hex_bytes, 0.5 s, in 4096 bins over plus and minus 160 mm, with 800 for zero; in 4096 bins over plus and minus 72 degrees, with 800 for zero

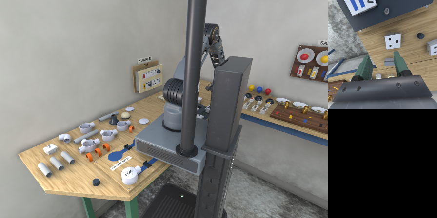R 358 528 1162, 0 100 0, -67 0 74, 54. Base. Camera 626, 0 46 89, 100 0 0

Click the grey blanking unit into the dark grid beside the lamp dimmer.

3C089C9368007FD8956DD800800800
